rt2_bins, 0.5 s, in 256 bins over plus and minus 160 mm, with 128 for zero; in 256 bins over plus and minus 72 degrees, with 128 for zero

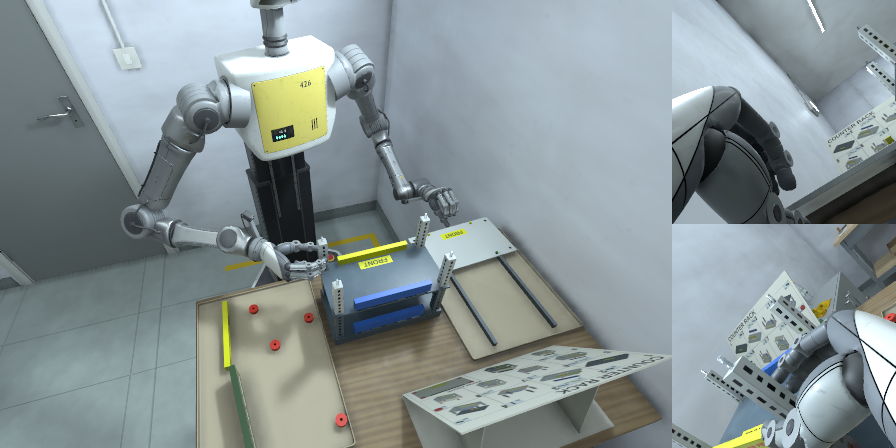R 485 -123 196, 28 96 -9, 96 -28 1, 35, tips 14 25 134, 25 76 135, 7 76 136, -11 44 72. L 449 387 45, 95 -19 -26, -25 5 -97, 15, tips 12 -8 134, 21 -39 116, 5 -41 113, -11 -41 115. Base. Camera 1001 -354 871, -62 34 -71, 50 87 -2

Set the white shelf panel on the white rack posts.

0 131 96 127 122 126 127 168 128 128 128 128 128 128 128 128 128 128 128 128 156 122 130 128 128 128 218 128 128 128 128 128 128 128 128 128 128 128 128 128 128 128
